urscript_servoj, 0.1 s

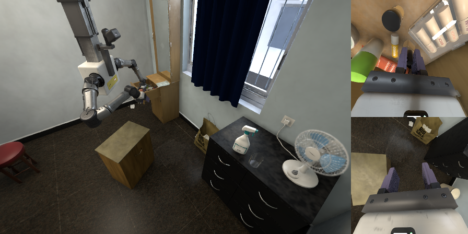R joints 63 67 -56 128 -98 65 155, 465 -235 1109, 39 47 -79, 92 -21 33, 55. L joints 15 74 -93 57 -37 21 -75, 140 712 642, 0 0 -100, -35 -94 0, 14. Torso joints 381. Base. Camera 825 -1229 1790, -8 76 -65, 100 9 -1
servoj([1.0965, 1.1634, -0.9854, 2.2282, -1.7098, 1.1430, 2.7034]) # right
rq_move(105) # right
servoj([0.2667, 1.2911, -1.6214, 0.9915, -0.6413, 0.3713, -1.3031]) # left
rq_move(216) # left
set_torso([0.381])
set_base([0.000, 0.000, 0.0000])

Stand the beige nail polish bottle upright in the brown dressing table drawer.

servoj([0.2575, 1.2754, -1.6121, 0.9695, -0.6325, 0.3759, -1.3152]) # left
rq_move(254) # left
